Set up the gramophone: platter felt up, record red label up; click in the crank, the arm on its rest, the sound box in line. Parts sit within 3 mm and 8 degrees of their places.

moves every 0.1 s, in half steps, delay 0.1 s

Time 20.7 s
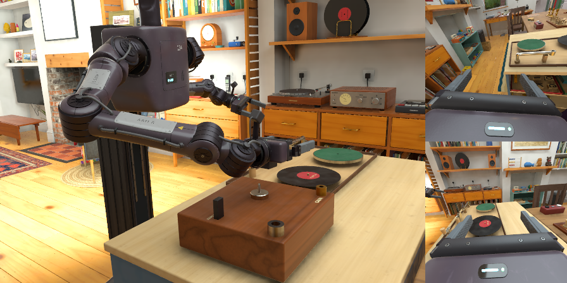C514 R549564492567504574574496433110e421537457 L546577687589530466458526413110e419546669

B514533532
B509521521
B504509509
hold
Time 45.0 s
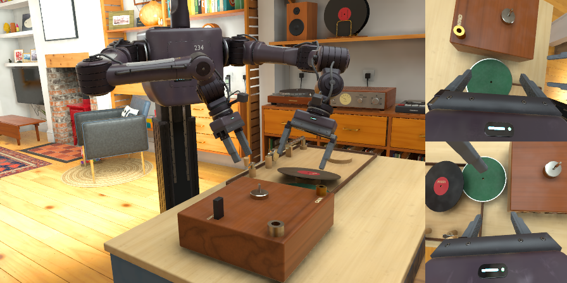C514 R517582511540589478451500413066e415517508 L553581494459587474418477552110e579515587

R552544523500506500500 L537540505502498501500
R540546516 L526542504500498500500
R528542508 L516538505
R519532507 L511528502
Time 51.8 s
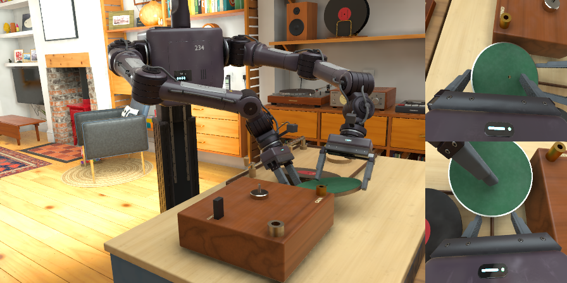C514 R550603501541581457446484418066e449526517 L576594486465582454416495554110e580521589

R503452502 L475464513
R501450506 L473462516
R497448505 L469460516
R490448501498496496500 L464460513503502507500
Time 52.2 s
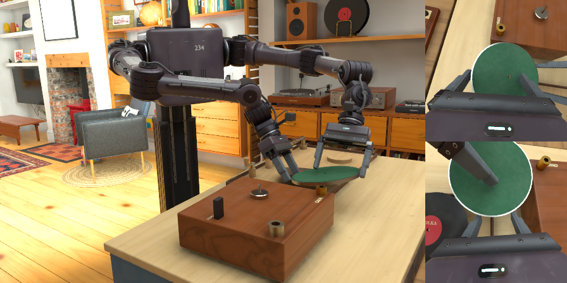C514 R549594503541581457446484418066e448523516 L575586487466582454416495554110e582518592

R484450495499494497500 L460462508505500508500
R479450489501492498500 L454466502506498506500
R475452484501490498500 L450468497505496508500
R471454479501490498500 L448468493505494508500
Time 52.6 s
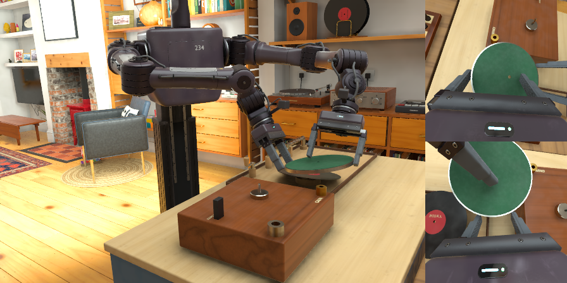C514 R543586502541582460449484415066e443519513 L570578487466582454414493551110e583516594

R470458476503488499500 L446470492506494509500
R469464471503488499500 L444476488506494509500
R466470467501486498500 L444484484505492508500
R465478462501486498500 L442492480505490508500
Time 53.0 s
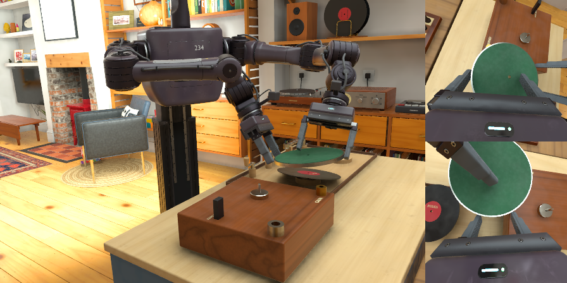C514 R534579496542584466457485411066e433515509 L562572484467582453411488544110e582515592

R465482459503486499500 L439498476505490508500
R464486456503484499500 L439500473505490508500
R464488456501484498500 L439500473506488509500
R464488456501484498500 L439500473506488509500
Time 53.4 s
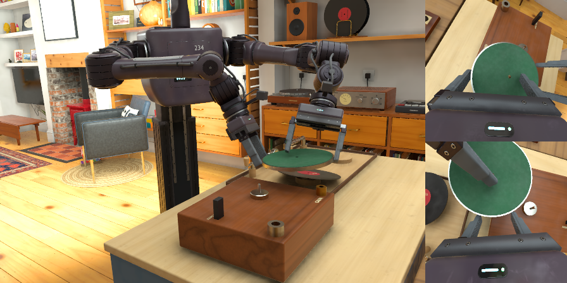C514 R524578487542587473468487406066e422513507 L554572478469582452407485533110e579515587

R464488456502484497500 L440500472505488508500
R466488457504484498500 L440500472503488507500
R466490457503484499500 L440498472503488507500
R468490456501484498500 L440498472504488509500
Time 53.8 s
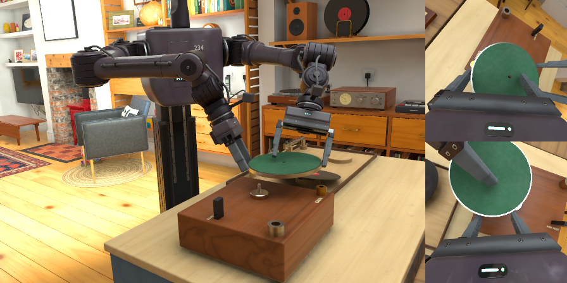C514 R514577477543588481479490403066e413512507 L545573471473583451404482522110e573516580

R467490458501486498500 L440498472504490509500
R470492462501486498500 L441500474503490507500
R474494467501486498500 L444500476501490506500
R481498474501488498500 L451502481501492506500
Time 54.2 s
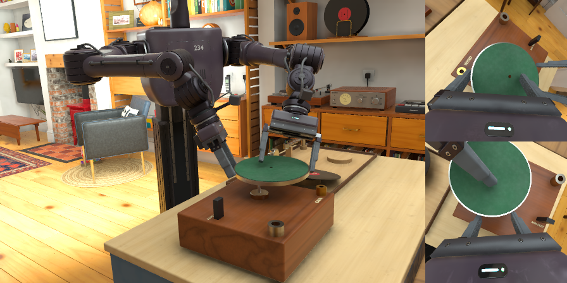C514 R505577467543589488489491401066e408510507 L536574464476584451403478511110e566516573

R487502480499492497500 L457504485501496506500
R491504487499494497500 L463506491500498504500
R497504493500494496500 L468506494
R502502497 L472504496500500504500
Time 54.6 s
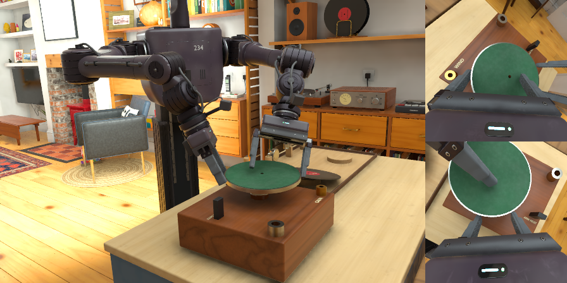C514 R500579462542590491495492400066e406510507 L531577461478584451403477506110e561517569

R504500500498496496500 L473500497
R506498502 L477498499
R510496504 L478496501498502503500
hold
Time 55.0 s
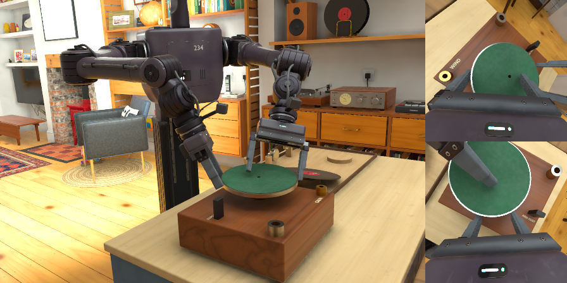C514 R498581461543590491496492400066e406510508 L529578460478584450403477504110e559518568

hold
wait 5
R512494507498498496500 L483496504497504505500
R514496509496498495500 L483498504494504506500
R512498510495498497500 L482498505492502505500
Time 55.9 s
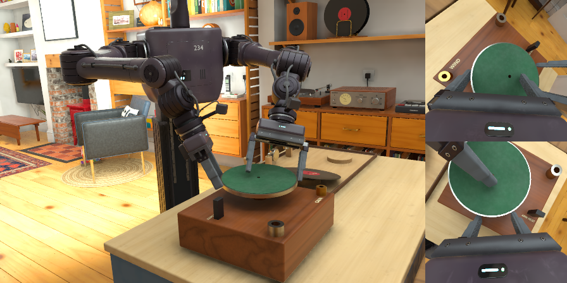C514 R498581461543590490496491400066e405510508 L529578460478584450403477505110e560518568

R512498510492498497500e507498497 L482498505492502505500
R514498509492498497500 L484500507491504506500
R514498509492498497500 L482498505491504506500
L483498504
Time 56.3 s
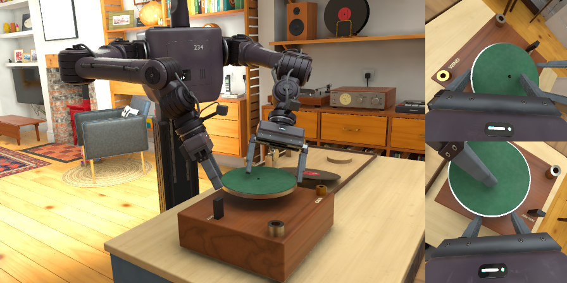C514 R498582461542590486496487401066e404510508 L529579460477581446403476506110e563521571

R512496507497496498500 L483494501495502504500
R512494507498496496500 L483494501
hold
hold
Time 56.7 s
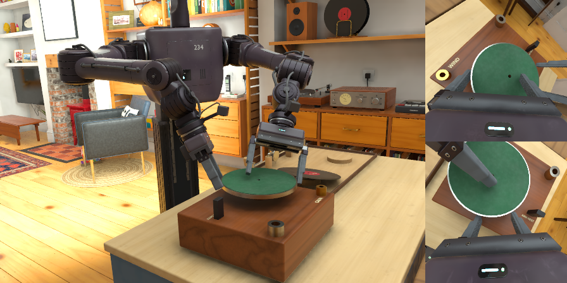C514 R498582461541590484496484401066e403510508 L529580461477579444403476505110e564522573

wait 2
R512496507 L483494501
R512500507 L483496501
R512502507498498496500 L482500503496504502500
R512506507 L482504503
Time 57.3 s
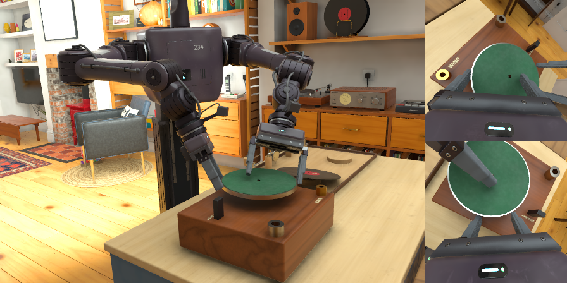C514 R498583461542589483496484401066e403510508 L529580461477579443403476505110e564522573

R509508508 L480506502
R510508506499496497500 L481506500497504505500
R510506506 L480506502
R509506508 L480506502
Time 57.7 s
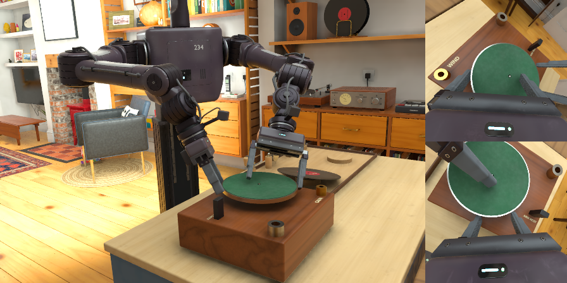C514 R498586461542589482495483402066e403512508 L529583461477579442403476506110e565524573

R509506508 L480504502
R509506508 L480502502
R509502508 L480500502
R509498508 L480498502
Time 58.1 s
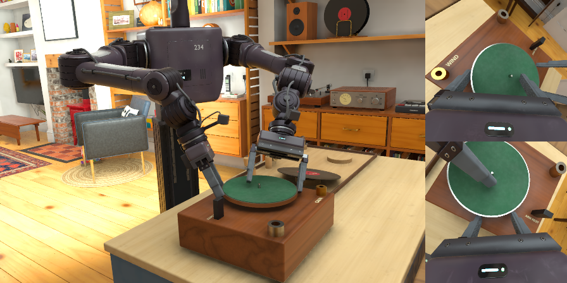C514 R498588461542589482495483402066e403513508 L529585461477578442403476506110e565525574

hold
hold
R509498508
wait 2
R507498507 L483496501
R505498508 L486498500
R502498508 L488498500
R498500506 L492498502
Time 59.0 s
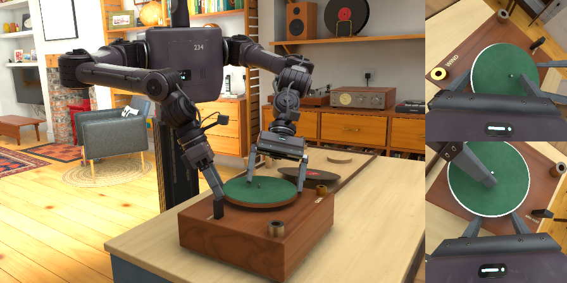C514 R498588461542589482496483402066e403513508 L529585461477578442403476506110e565525574

R494500506 L496498502
R490500505 L501500503
R485500505 L505500503
R483498504 L510496504
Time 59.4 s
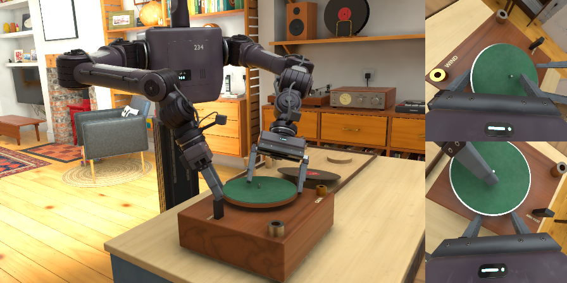C514 R497588462543588483496483402066e402513509 L529585461475578442403475508110e565525574

R483488504 L511486502
R486476503 L509474501
R493462503 L505464503
R496458502 L504458505
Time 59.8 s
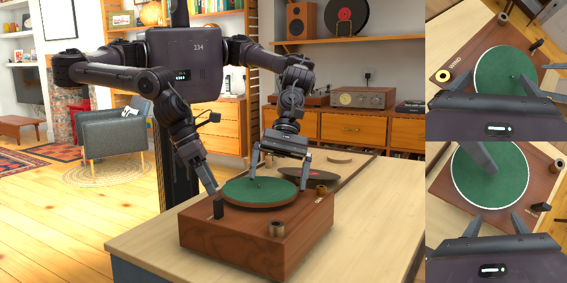C514 R494585462543588483497483402066e398512509 L531583460475578442404475508110e565524574

R496462502 L505462503
R498468503 L503468502
R499476502 L501476503
R499482502 L501484503
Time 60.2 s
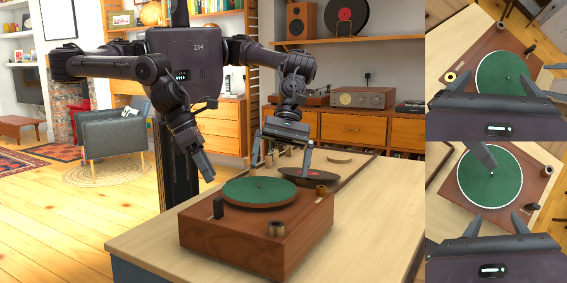C514 R493578462543588483497483402066e397509509 L532575460475578442404475508110e566520574

L501490503
R501496503
hold
hold
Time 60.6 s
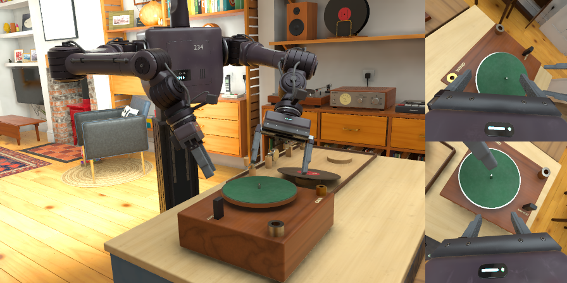C514 R493575462543589483497483402066e397508509 L532573460475578442404475508110e567519574

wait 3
R502498504 L502500504
L504500505
R501500506
hold
R501498503
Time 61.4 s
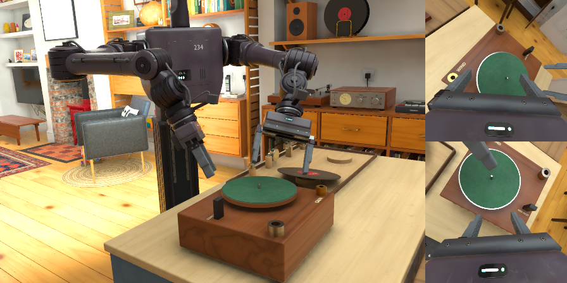C514 R493576462543589483497483402066e397508509 L533573461475578442404475508110e567520574

B500499501
B501496507
B503489519
L499498502 B505481532
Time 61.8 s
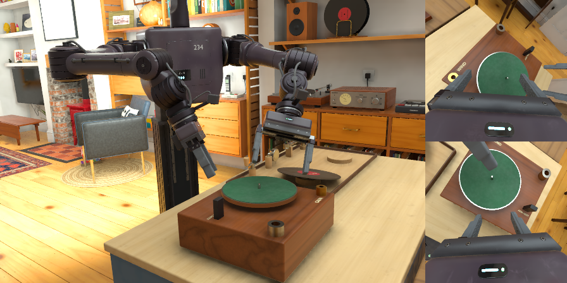C514 R494575462543589483497483402066e398508508 L533573461476578442403475507110e567520574

B507474545
R496500500 B508469555
B510465563
B511461569
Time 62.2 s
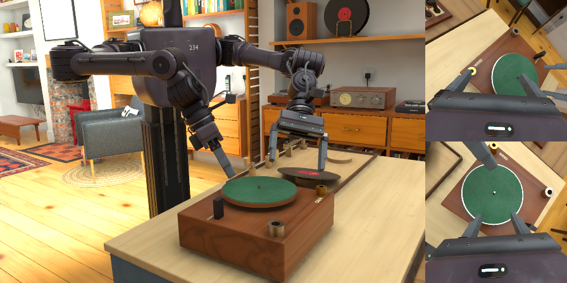C514 R506576461545589489510483402066e405508494 L545573464483578439403475494110e564520581

B512459572
B512459573
B512460572
B511463568
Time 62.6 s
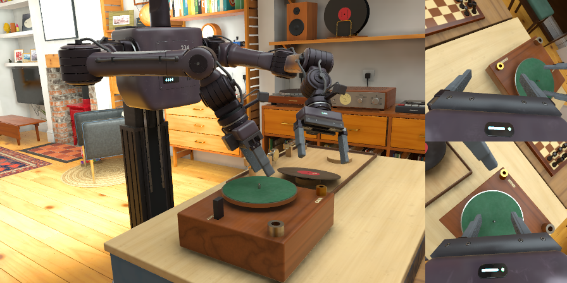C514 R527576462547589499532483407066e421508472 L564573474497578437407475473110e556519592

B510466561
B508471552
B506477541
B504484529
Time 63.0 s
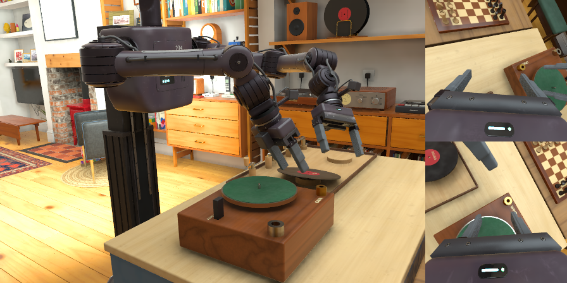C514 R544576467546589508549483414066e438508457 L579573486509578438414475456110e549520601

B502491516
hold
hold
hold
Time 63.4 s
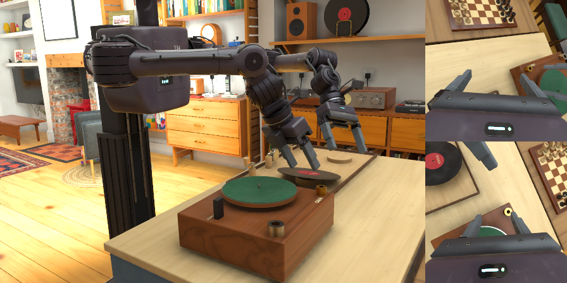C514 R549576469545589511554483417066e444508453 L583573490513578438416475451110e546520603

hold
hold
R498502511 L496502514503502499500
R498504522502498501507 L494508529504506500500
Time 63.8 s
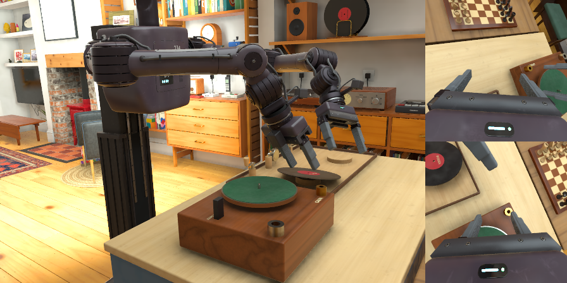C514 R549575469545589511554483417066e444508453 L582573490513578438416475451110e546520603

R498510537 L491514549506512499500
R498516548504498500532 L489522566510518499500
R496520559506496502500 L485528583514522497500
R496522566506496502540 L482530593517526496500
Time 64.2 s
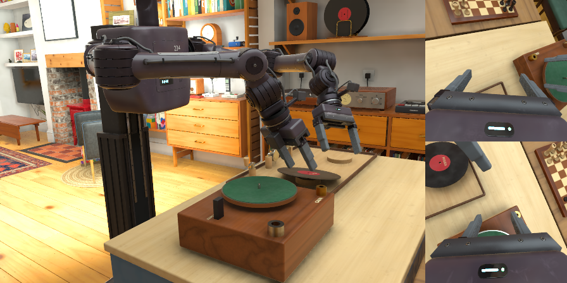C514 R549578476545589513555485418066e445510453 L581576500508581442412478457110e547520610

R496524571506496502540 L482532595518528497500
R496522571507494500537 L484532596518528497500
R495524568507494500500 L484532596518528495500
R497522569506496502500 L482532595519528493500
